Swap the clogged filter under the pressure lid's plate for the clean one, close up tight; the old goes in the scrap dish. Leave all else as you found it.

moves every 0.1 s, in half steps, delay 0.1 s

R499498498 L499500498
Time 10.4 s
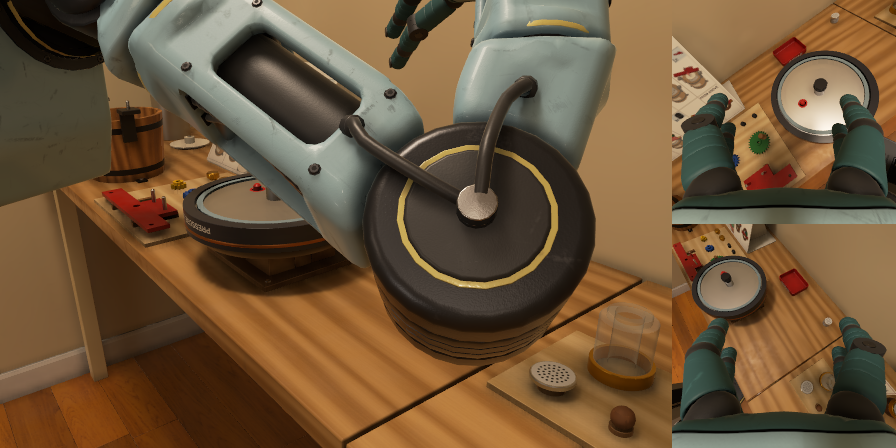C521 R530509403498568574600498505112t519434631i519566631m481566631r481434631e513526312 L441526491576563515502522402112t519566631i519434631m481434631r481566631e337532465

B503502496
B512509487
B525518475
R496500508 L496502508 B537526463
B545531454
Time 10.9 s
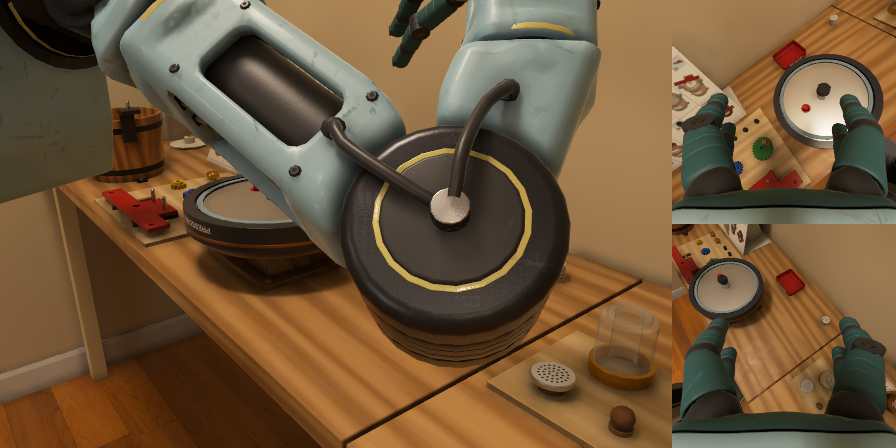C521 R531508404503567574600498499112t519434631i519566631m481566631r481434631e509526316 L448525498577563511496522403112t519566631i519434631m481434631r481566631e342532479

B551534448
B553535446
B551533448
B544530454
B535524463
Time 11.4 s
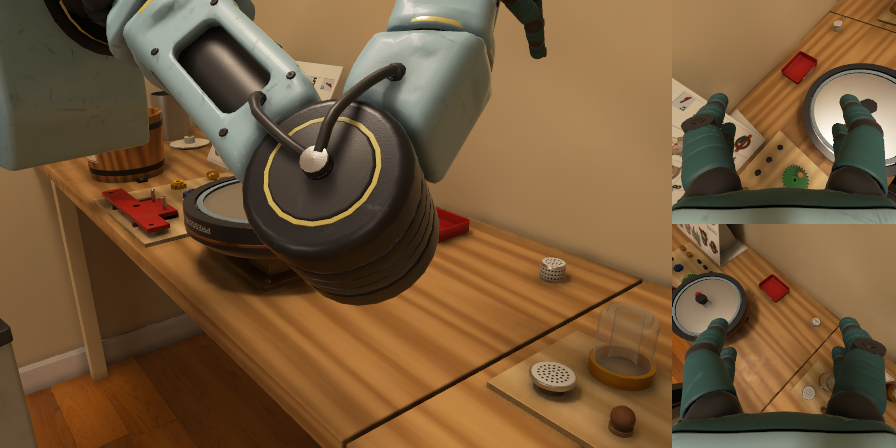C521 R536509413515568572598498482112t519434631i519566631m481566631r481434631e499526327 L469526519577563497479521405112t519566631i519434631m481434631r481566631e359532513

B524517474
B512508487
hold
hold
hold
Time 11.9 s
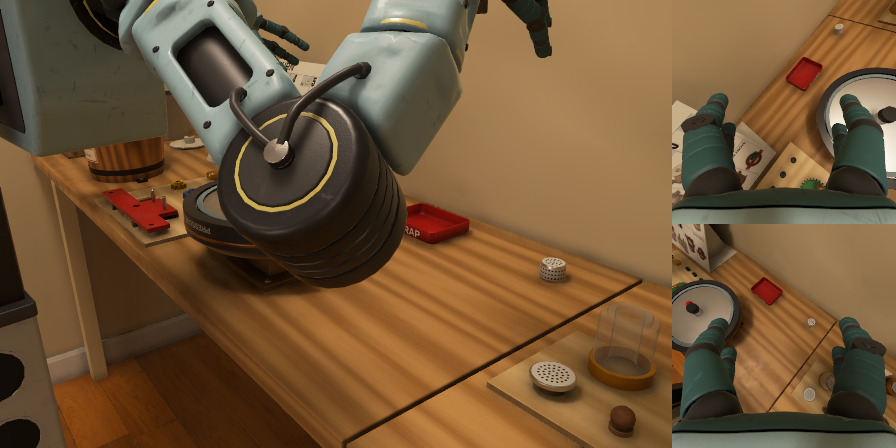C521 R538509415519568571597498476112t519434631i519566631m481566631r481434631e494527333 L478526525577563493473522406112t519566631i519434631m481434631r481566631e370531530

hold
hold
hold
hold
hold
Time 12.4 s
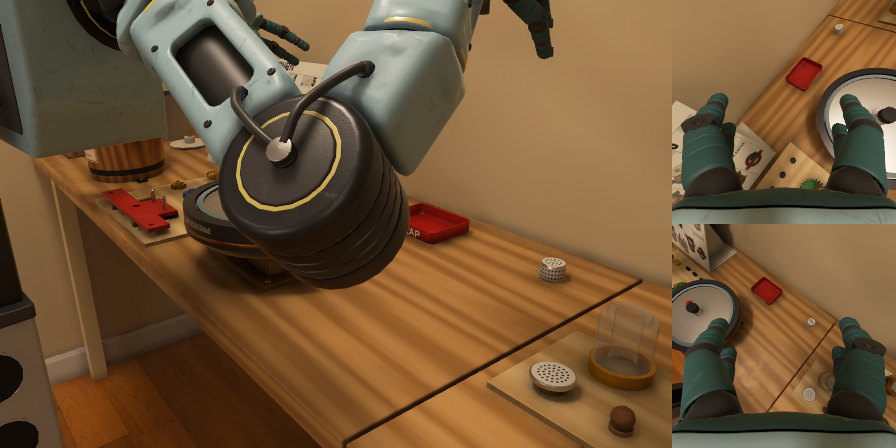C521 R538509415519568571597498476112t519434631i519566631m481566631r481434631e495526333 L478526525577563493473521406112t519566631i519434631m481434631r481566631e370532530

hold
hold
hold
R512516501498504499500t500509500i500491500m500491500r500509500
R528536503495508496500t500512500i500488500m500488500r500512500
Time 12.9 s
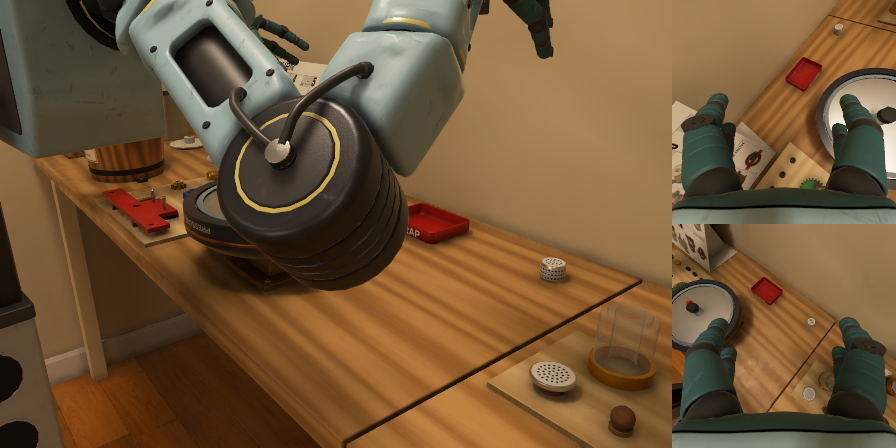C521 R538509415519568571597498476112t519435631i519565631m481565631r481435631e495526333 L478526525577563493473522406112t519566631i519434631m481434631r481566631e370532530

R548566508492514494500t500511500i500489500m500489500r500511500
R562588514490520493500t500511499i500490499m500490499r500510499
R567606520490522493500t500511500i500489500m500489500r500511500
R565616523492524494500t500511500i500489500m500489500r500511500
R554624528494524495500t500512500i500489500m500489500r500511500
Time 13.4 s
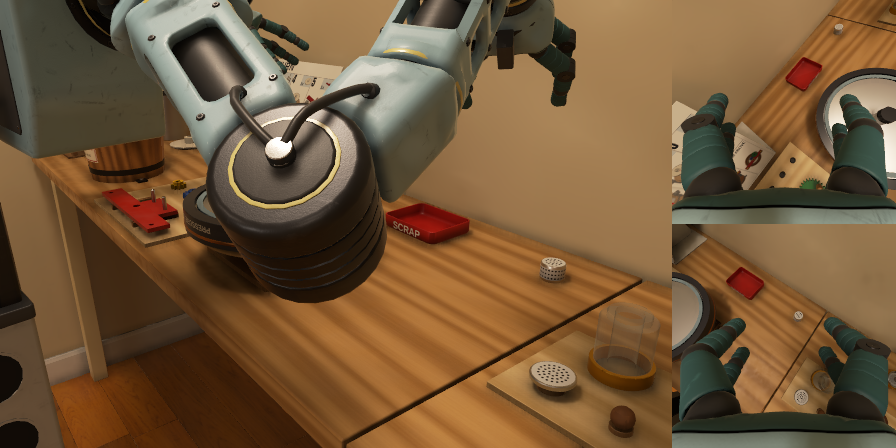C521 R549525417529571564594493465078t519454631i519548631m481548631r481452631e493527332 L478526525577563493473522406112t519566631i519434631m481434631r481566631e370532530

R542630531495524496500t500510500i500489500m500489500r500511500
R528634533496524499500t500505500i500496500m500496500r500504500
R514634538497524500500t500503500i500496500m500496500r500504500
R498632546499524504500t500503500i500496500m500496500r500504500
R486622559501524508500t500510498i500485498m500485498r500515498
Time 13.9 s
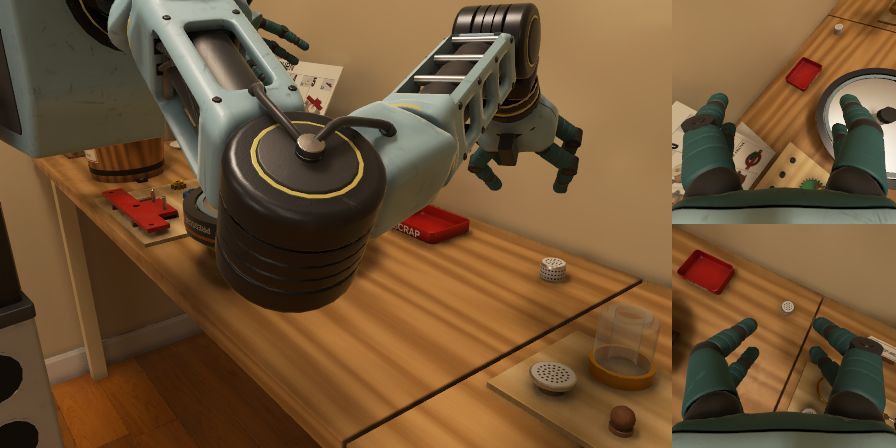C521 R557552424540573556586491450056t519465631i519538631m481538631r481463631e492528332 L478526525577563493473522406112t519566631i519434631m481434631r481566631e370532530

R471592583502522514500t500503499i500495499m500495499r500505499
R462558606505522521500t500497500i500501500m500501500r500499500
R453522622505518524500t500495501e557552594
R445500628505516526500e548566613
R435484629504512525500e537568625
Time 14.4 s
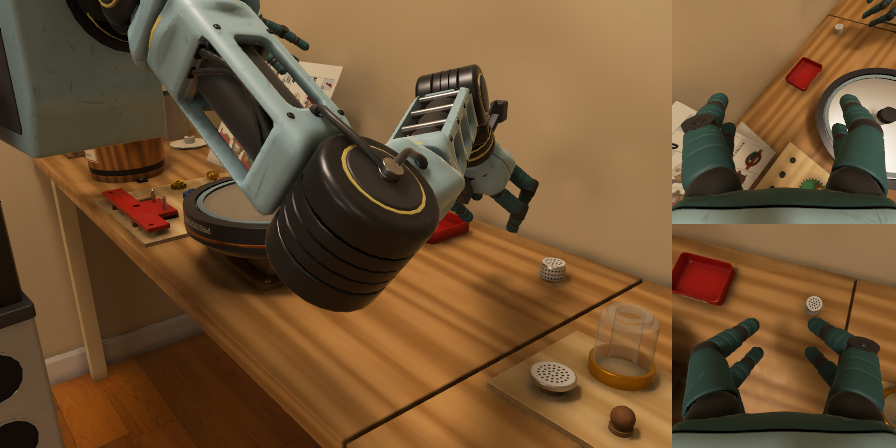C521 R551567443539577551578502437050t519467631i519533631m481533631r481467631e500534342 L478526525577563493473522406112t519566631i519434631m481434631r481566631e370531530

R425476626504512525500e530560631
R418470618502512524500e520550634
R411468611501512526500e511540633
R402466602499512524500e503532631
R394464593498512526500e509514623
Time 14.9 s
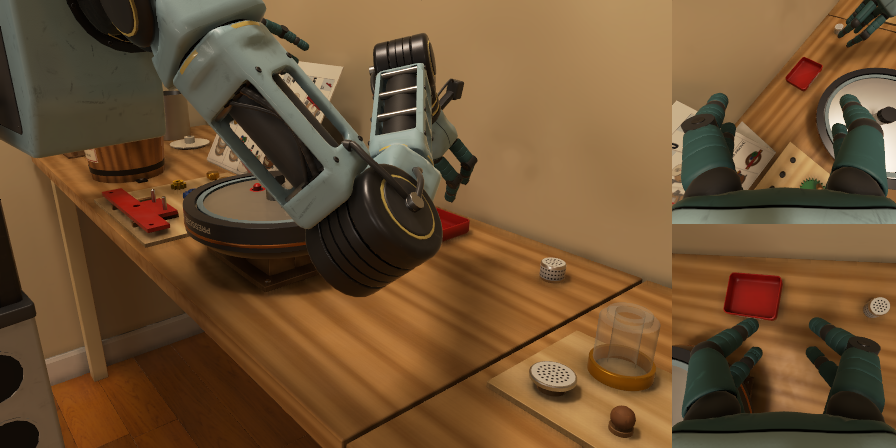C521 R536563468529582549570516430052t519466631i519534631m481534631r481466631e506546369 L478526525577563493474522406112t519566631i519434631m481434631r481566631e370531530

R387462583495512526500e521492613
R381464571493512527500e533470604
R376464557487514528500e536458599
R370466541483514527500e532450598
R366468523477516528500e526446596
